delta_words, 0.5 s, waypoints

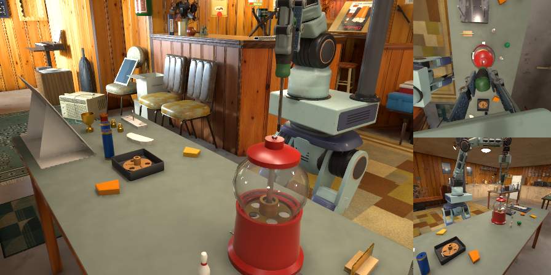R 138 32 547, 0 100 0, -56 0 -83, 30. Base. Camera 486, 0 36 93, 100 0 0

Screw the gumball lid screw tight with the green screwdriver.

R right 2 away 3 ccw 53 close 30 B500500500
